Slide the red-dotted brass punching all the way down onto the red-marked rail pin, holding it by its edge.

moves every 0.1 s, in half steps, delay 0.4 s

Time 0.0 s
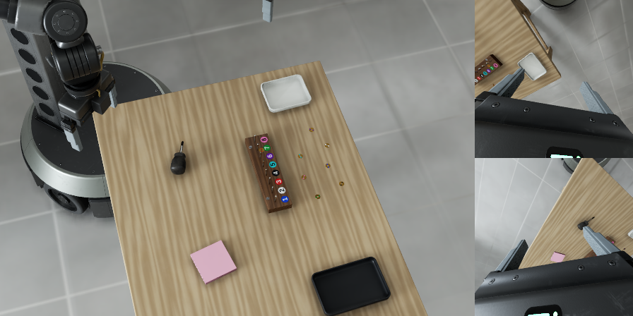C559 R434815461500600500550500587110e375725470 L532828556500600500550500587110e518752615

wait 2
R499500497499500497500
R500500493500502496500
R499502486500502493500
R499502478497504489500e474506496
R499504474497504485500e464506498
R499504469497506482500e457512494
R498506464497506477500e449520491
R498508460496508475500e443526490
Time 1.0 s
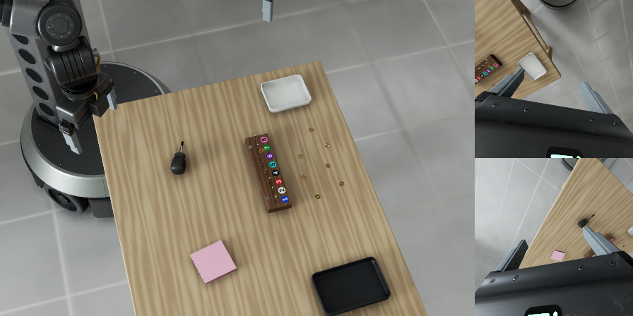C559 R434816459504600500551498586110e373726469 L532828556500600500550500587110e518752615

R500510456496510472500e439532490
R503512455495510469500e437538489
R504514454496512467500e434546489
R507516453496514463500e430556489
R511516453496514460500e432564490
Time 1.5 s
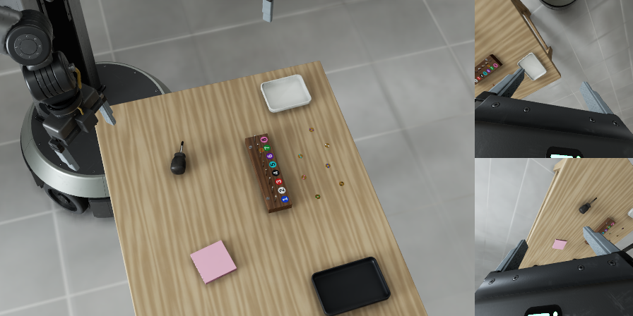C559 R434818449525597496556489582110e358732466 L532828556500600500550500587110e518752615

R515518455495516458500e434574489
R520522458497518459500e440584488
R527524462498520457500e447596487
R535526467499522455500e456606488
R543526474500524453500e469612489
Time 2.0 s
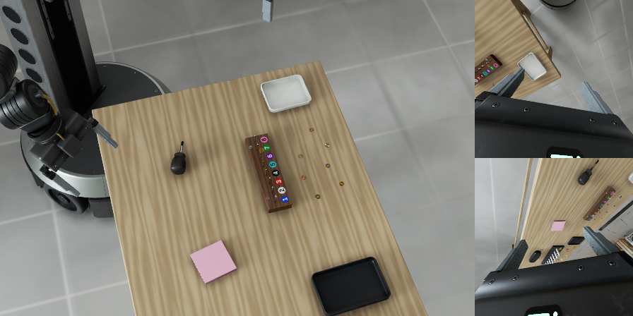C559 R436821438551585489559475577110e345743464 L532828556500600500550500587110e518752615

R553526480502524453500e483616490
R563526491504524454500
R575526502506526455500e521622487
R584522515509526457500e541622489
R597514529511524458500e562616490
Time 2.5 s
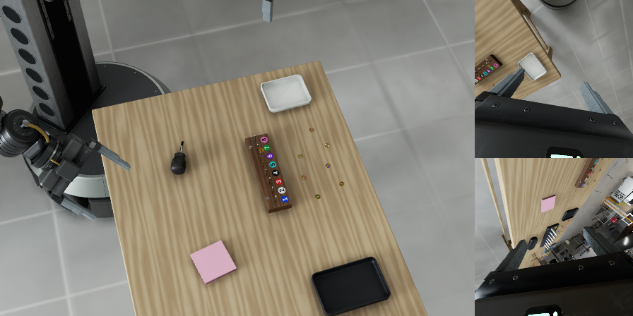C559 R444828429577559476558452566110e333768461 L532828556500600500550500587110e518752615

R604516545516522461500e581612492
R612504561520520463500e602596493
R618500579521518468500e620588496
R622492597521516473500e636572501
R621484613522512478500e649552507
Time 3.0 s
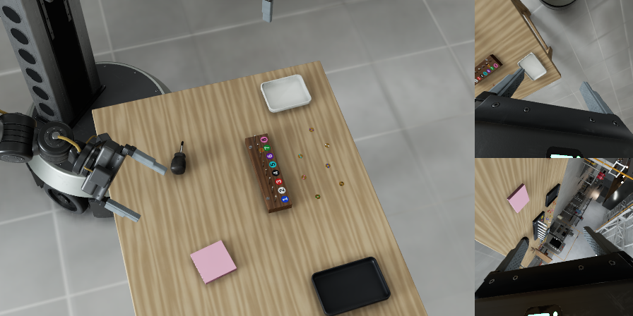C559 R466834432587530461547427549110e340799458 L532828556500600500550500587110e518752615

R620476628523506481500e662532512
R611472639521502487500e666510518
R601468652518500492500e672486527
R589462652515498497500e672468539
R583450635512500495500e660464552
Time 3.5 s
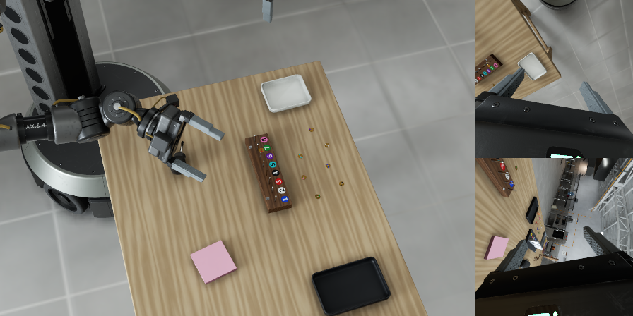C559 R497832455587517454532409527110e372819458 L532828556500600500550500587110e518752615

R589428597515506486500e644478566
R592410545523518476500e619510582
R582414495531526474500e590538588
R564438466538532478500e575544590
R546470450541534485500e563542590
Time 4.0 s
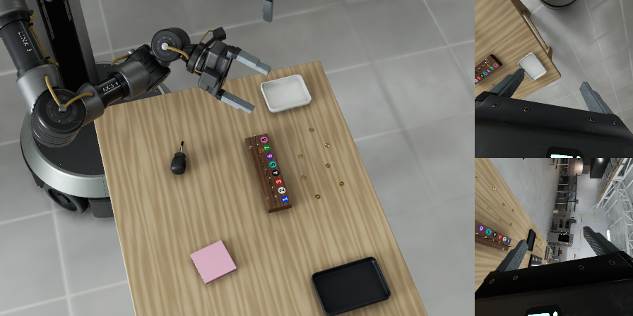C559 R521822492588517456525404513110e415816466 L532828556500600500550500587110e518752615

R531502447545534491500e555542595
R518536446548534498500e546538595
R508572451552534503500e540536598
R496606460555534509500e534532596
R483634469558536516500e531520590
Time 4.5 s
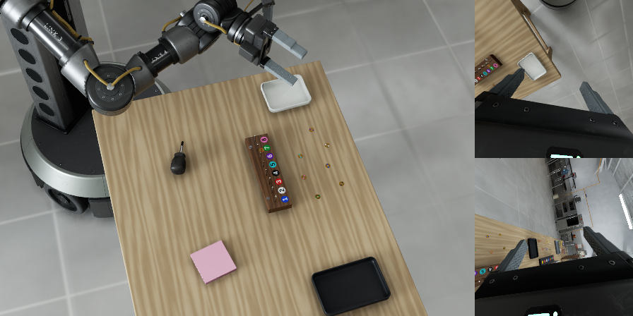C559 R539806488578519440507403478110e439823489 L532828556500600500550500587110e518752615

R471636471556540519500e531500569
R462614471550542518500e531476542
R462572466541540517500
R468536472534532520500
R478508482529518522500
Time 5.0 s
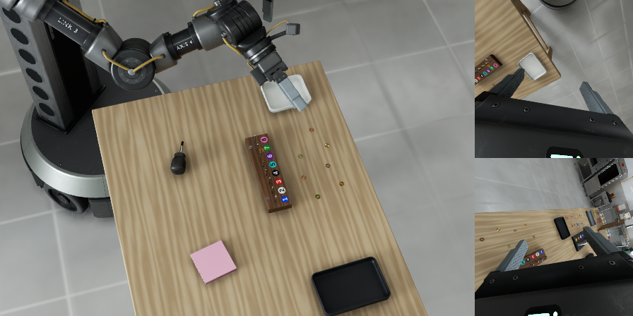C559 R539830479556555438500425434110e449831513 L532828556500600500550500587110e518752615

R486490496529504522500
R490482508529496522500e531422502
R493478519529492522500e529422510
R494476526528492519500e523426511
R490474529528492516500e518430506
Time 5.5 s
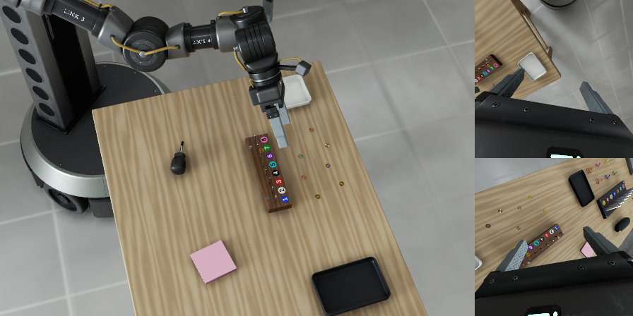C559 R532843473529581449491449414110e457820519 L532828556500600500550500587110e518752615

R489476531528492512500e514436508
R487480530526494511500
R484484528523498511500
R482490522522502510500
R479498516518506508500
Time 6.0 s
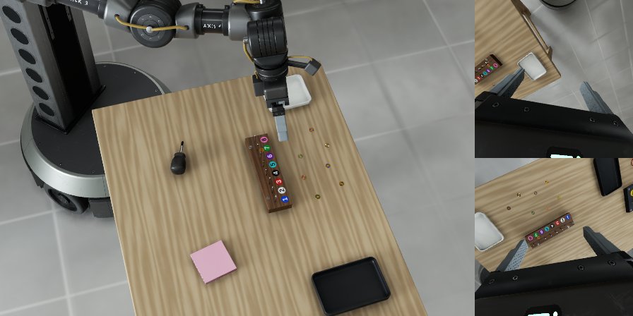C559 R530837479516595473504472404110e464801520 L532828556500600500550500587110e518752615

R479506508516510509500e502472501
R479508504513512510500
R479510504511512509500
R481510501508512507500
R486508501506510506500
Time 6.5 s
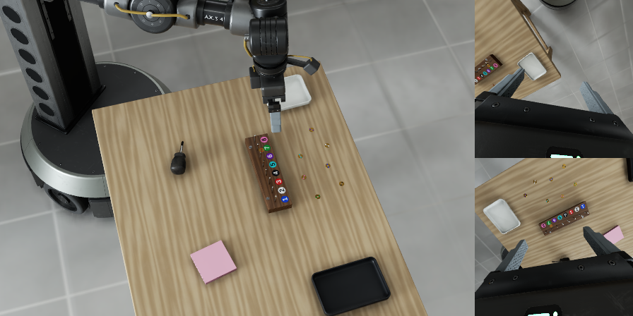C559 R525835485507600493503493400110e465788520 L532828556500600500550500587110e518752615

R490506501504508505500
hold
hold
hold
R498504499 L500504500
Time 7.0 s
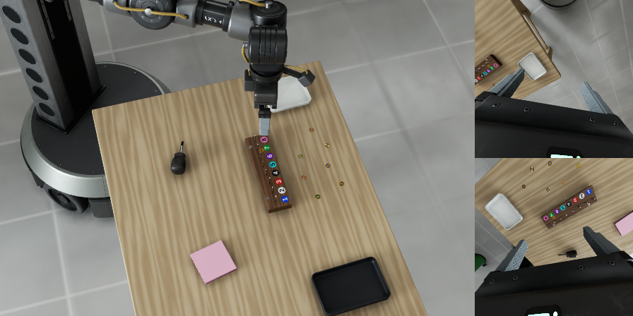C559 R521837485501600500494500400110e465786520 L532828556500600500550500587110e518752615

R498516499e500512500 L500514500e500516500
R500532500e500528500 L500532500e500532500
R502546501e500544500 L500546500e502544501
R502550501e500548500 L500550500e502546501
R500548500e500548500 L500548500e502546501
R500544500e500544500 L500544500e500544500
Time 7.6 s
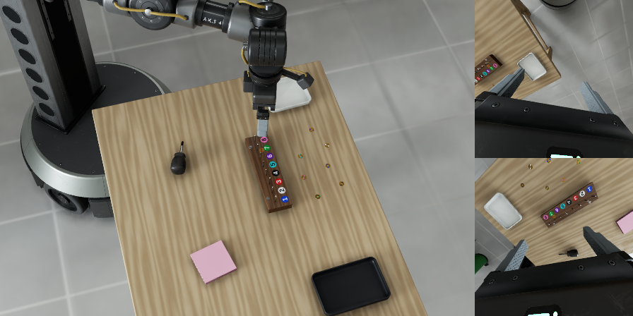C559 R520840485500600500493500400110e465789520 L532830556500600500550500587110e518756615

R498540499e500540500 L500540500e500542500
R497540501e500542500 L499542502e500542500
R500540500e500540500 L500540500e500542500
R500534500e500536500 L500532500e497536501
R500518500e502520501 L500518500e496522500
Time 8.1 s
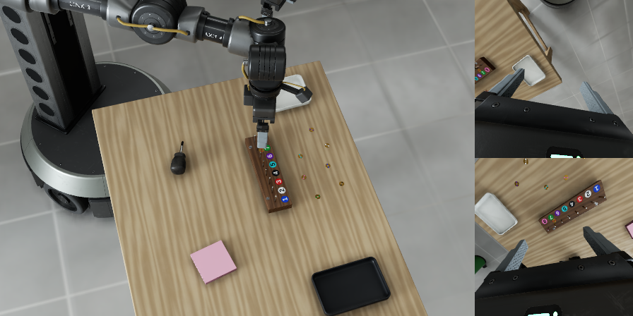C559 R521851485500600500493500400110e465798520 L532842556500600500550500587110e518765615

hold
L497498501
hold
hold
R500508500500500500460
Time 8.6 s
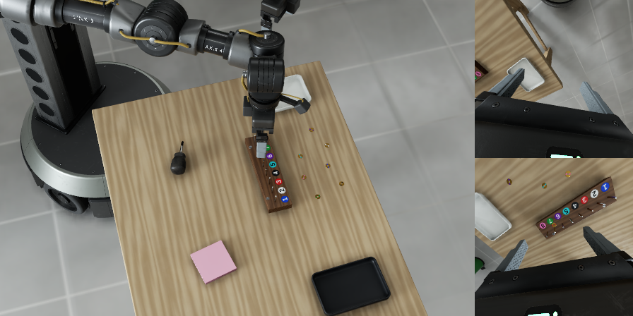C559 R521860485500600500493500400110e465808520 L532851556500600500550500587110e518775615

R500516500502500501460
R499522502502500501460
R500526500500500500460
R500528500500500500460
R500526500500500500460
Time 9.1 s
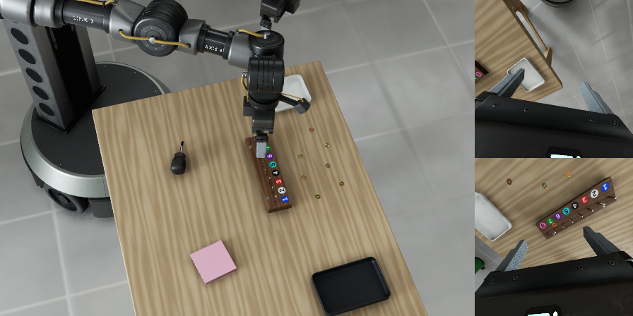C559 R521860485500600500493500400106e465808520 L532851556500600500550500587110e518775615

R500520500500500500470
R500512500
R500508500
hold
hold
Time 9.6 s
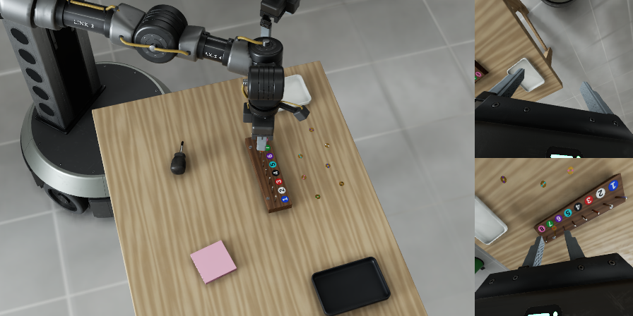C559 R521867485500600501493501400034e465813519 L532851556500600500550500587110e518775615

hold
R500506500
R500514500
R500526500
R500532500
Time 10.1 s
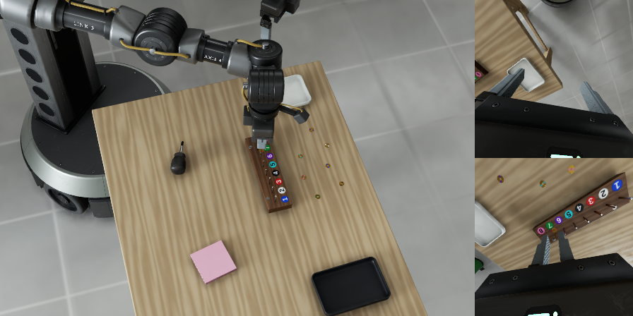C559 R521869485500600501493500400018e465815519 L532851556500600500550500587110e518775615

R498532499
R500526500
R500516500
R499512502
hold
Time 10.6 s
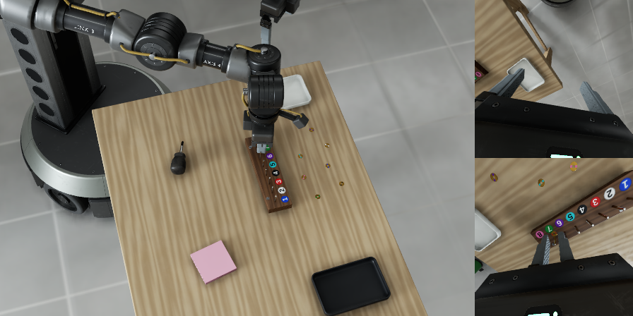C559 R521874485500600501493501400018e464818519 L532851556500600500550500587110e518775615

R500504500
hold
hold
hold
R500504500500500500497
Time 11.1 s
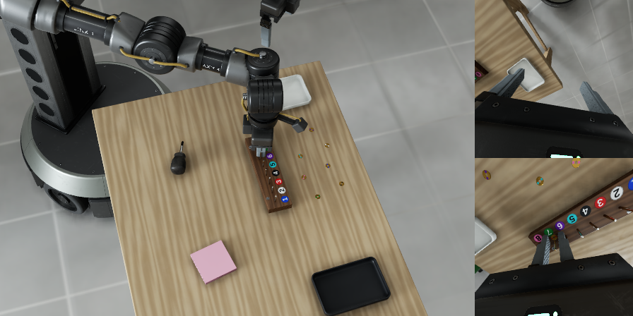C559 R521878485500600500493500400018e464822519 L531850556500600500550500587110e518775615

hold
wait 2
R500504500500500500497
hold
R500504500500500500497
hold
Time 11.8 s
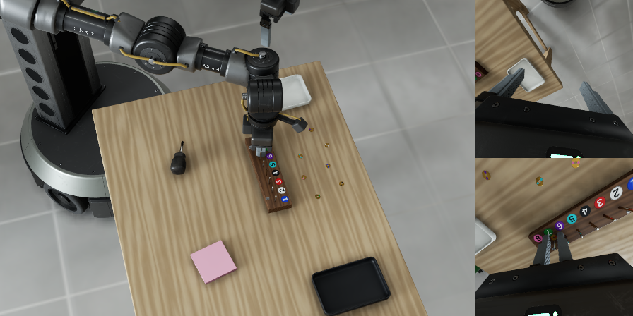C559 R521878485500600500493500400015e464822519 L531850556500600500550500587110e518775615

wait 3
R500504500502500501496
R500504500502500501509
hold
R500504500500500500500
hold
hold
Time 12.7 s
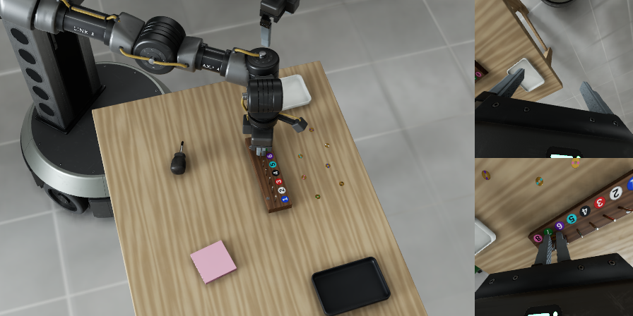C559 R521878485500600500493500400011e464822519 L531850556500600500550500587110e518775615

R502494501500500500508
R502484501
R503466499
R501454498e504468498
R502456485500498500500e500474488
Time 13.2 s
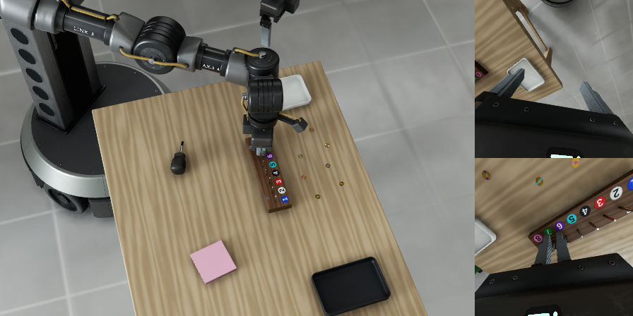C559 R521878485500600500493500400011e464822519 L531850556500600500550500587110e518775615

R504466470
R507480448499496497500
R510488432497494494500
R510494427497494494500
R510498427496496495500
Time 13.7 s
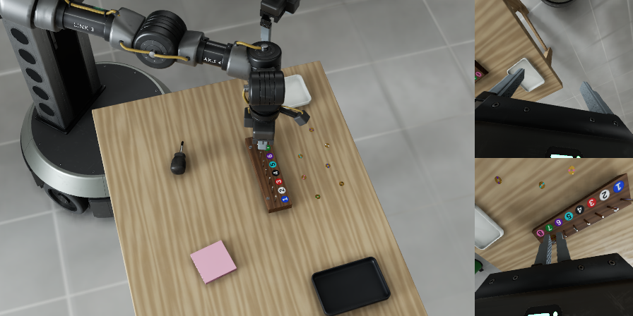C559 R521869484500600500494500400011e464816518 L532850556500600500550500587110e518774615

R509504441498496496500
R507510456
R505512475499498497500
R503512490
R501510498
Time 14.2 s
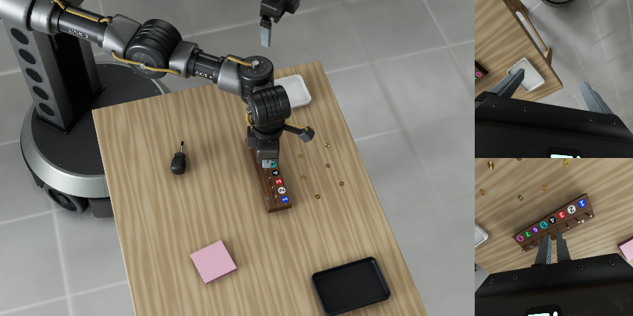C559 R524866468502600498498498400011e461813509 L532851556500600500550500587110e518775615

R500506500
hold
hold
hold
R499502502498500499507
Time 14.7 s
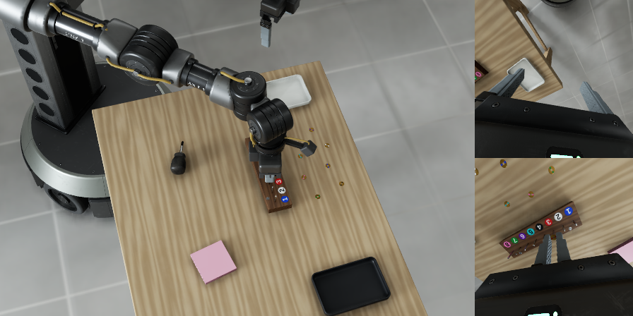C559 R525869462504600498499498400011e459812505 L532851556500600500550500587110e518775615

R499506502
R500508500500500500500
R500508500
R500506500
R500508500
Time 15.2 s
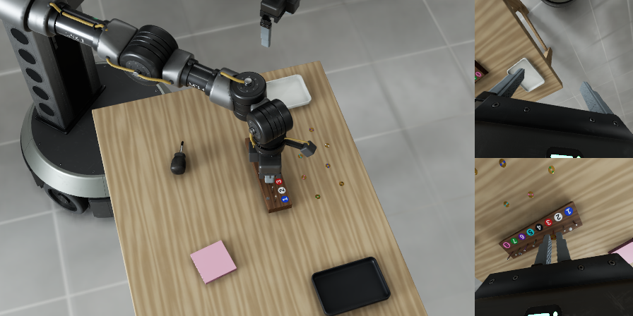C559 R525870462504600498499498400011e459813505 L532851556500600500550500587110e518775615

R500512500
R500518500
R500520500
R499520502e497522501
R499516502e497528498
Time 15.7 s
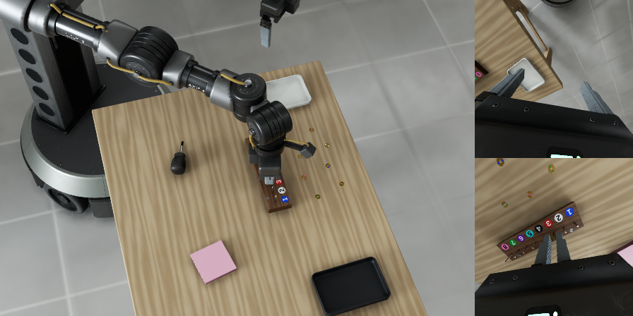C559 R525872462504600497499497400011e459814505 L532851556500600500550500587110e518775615

R500512500e495522501
R500508500
R500504500
R499502502
hold
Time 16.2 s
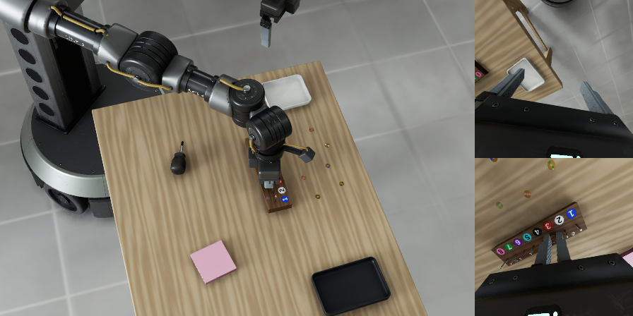C559 R525876462504600497499497400011e459818505 L532851556500600500550500587110e518775615

hold
R500502500500500500510
R500502500500500500505
hold
hold
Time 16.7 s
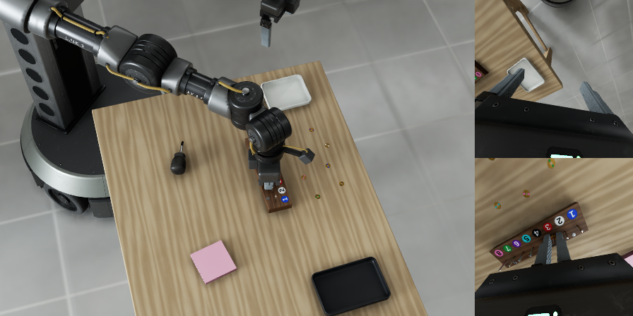C559 R525877462504600497499497400011e458820505 L532851556500600500550500587110e518775615

hold
hold
R499494502
R499484502
R502466501
R501448498
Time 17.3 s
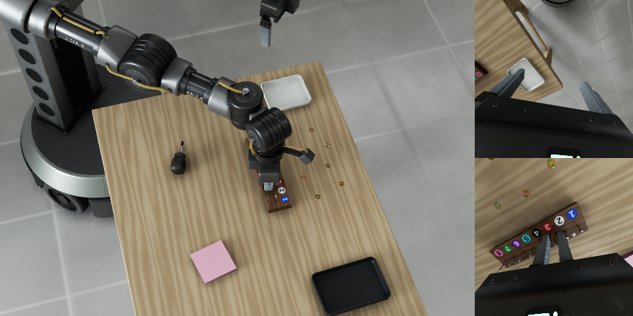C559 R525877462504600497499498400016e458819504 L532851556500600500550500587110e518775615

R500428500
R500418500
R500412500
R497414501
R497428501
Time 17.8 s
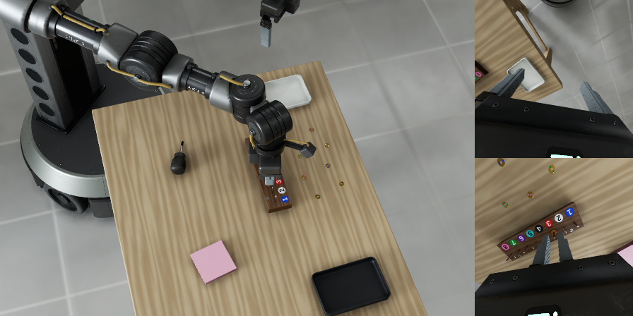C559 R525869462504600497499497400016e459817505 L532851556500600500550500587110e518775615

R500446500
R500472500
R500488500
hold
hold
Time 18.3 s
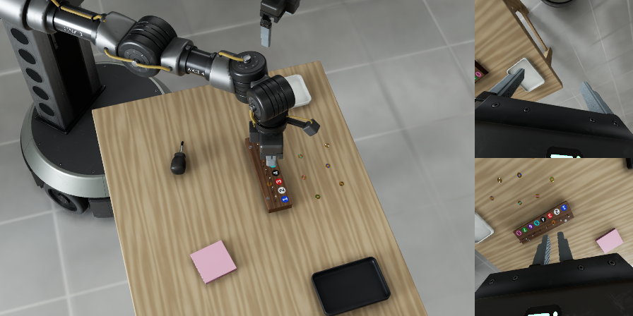C559 R525849462504600497499497400016e460805504 L532851556500600500550500587110e518775615

hold
hold
hold
hold
hold
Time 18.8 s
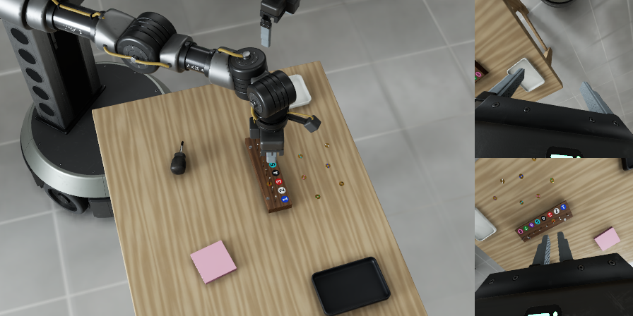C559 R525846462504600497499497400016e459802504 L532851556500600500550500587110e518775615

hold
hold
hold
hold
hold
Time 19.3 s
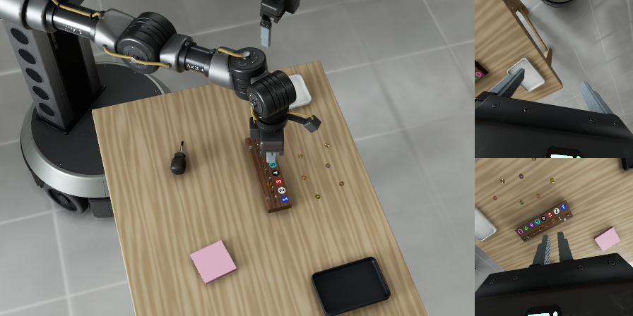C559 R525846462504600497499497400016e459802504 L532851556500600500550500587110e518775615

done
